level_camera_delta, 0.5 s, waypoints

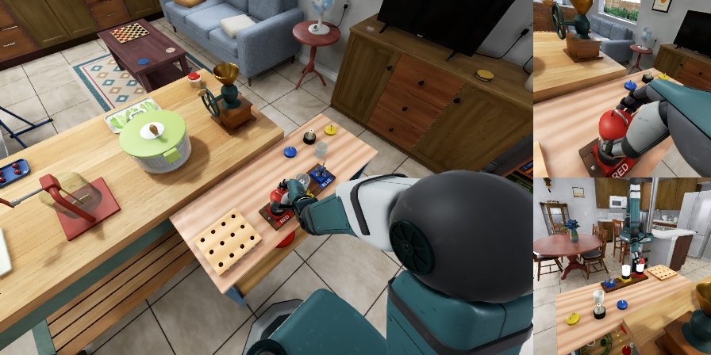R 42 667 355, -47 86 18, 32 -2 95, 51, tips 15 14 124, 24 80 125, 6 80 125. Base. Head 50 57. Camera 805, 0 84 54, 100 0 0

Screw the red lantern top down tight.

R499500502496477477512t500494500i500505500m500506500 B500500500
